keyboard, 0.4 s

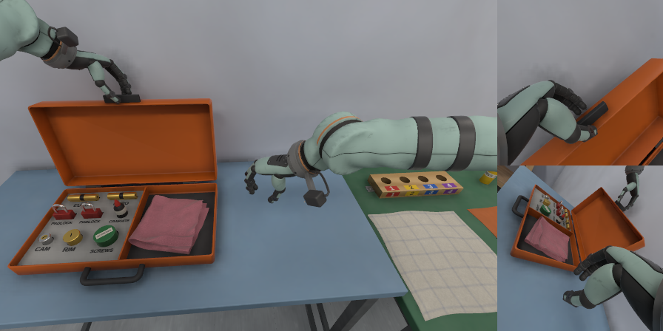R 32 352 331, -11 99 7, -85 -14 51, 30, tips 13 18 105, 18 61 105, 3 61 105. L -293 222 518, 37 93 -3, -11 1 -99, 30, tips 13 -18 104, 18 -61 105, 3 -61 106. Base. Camera 493, 1 64 77, 100 -1 0

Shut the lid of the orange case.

L> f1 x11 thumb 0 -6 0 index 0 5 0 middle 0 6 0
